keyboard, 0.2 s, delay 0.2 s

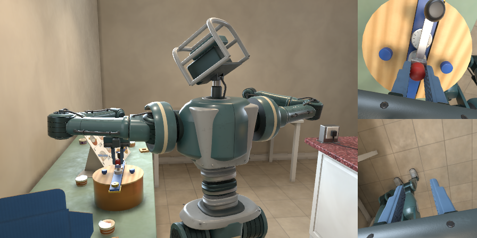R 360 403 1468, 0 100 0, 99 0 10, 43. L -269 467 1221, 0 100 -1, 99 0 10, 23. Base. Camera 654, 0 22 98, 100 -1 0

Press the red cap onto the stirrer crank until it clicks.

L> f2 z21
